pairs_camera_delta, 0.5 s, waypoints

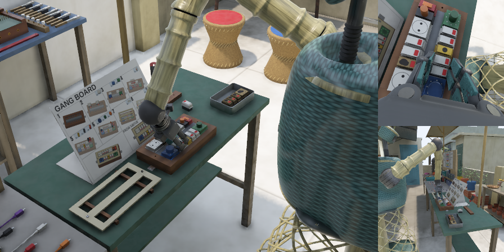R -42 53 1687, 33 43 84, 81 34 -49, 41. Base. Camera 1905, -2 -81 -59

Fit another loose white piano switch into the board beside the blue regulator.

position x=-1 y=-1 z=-1 rotation rx=-0.1 ry=-0.1 rz=+0.0 grip=+13 | base forward=+0 left=+0 turn_left=+0.0
